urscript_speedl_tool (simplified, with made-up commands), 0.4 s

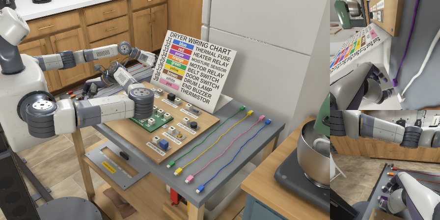R -399 751 1178, -46 76 -46, -70 1 72, 8, tips 15 30 124, 16 63 125, 6 43 74, -10 40 66, -21 39 59. L -54 752 1521, 57 61 55, -69 0 72, 10, tips 15 -29 125, 16 -64 126, 6 -44 75, -9 -40 66, -21 -39 60. Base. Camera 789, -1 57 82, 100 2 0

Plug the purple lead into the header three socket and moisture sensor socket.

right: speedl(in_tool([-0.008, 0.002, 0.005, 0.00, 0.00, 0.00]), a=5)
right: rq_move(227)
right: set_thumb([0.000, 0.000, 0.000])
right: set_index([0.000, 0.000, 0.000])
right: set_middle([0.000, 0.000, 0.000])
right: set_ring([0.000, 0.000, 0.000])
right: set_little([0.000, 0.000, 0.000])
left: speedl(in_tool([0.007, 0.000, 0.003, 0.00, 0.00, 0.00]), a=5)
left: rq_move(229)
left: set_thumb([0.000, 0.000, 0.000])
left: set_index([0.000, 0.000, 0.000])
left: set_middle([0.000, 0.000, 0.000])
left: set_ring([0.000, 0.000, 0.000])
left: set_little([0.000, 0.000, 0.000])
set_base([0.000, 0.000, 0.000])
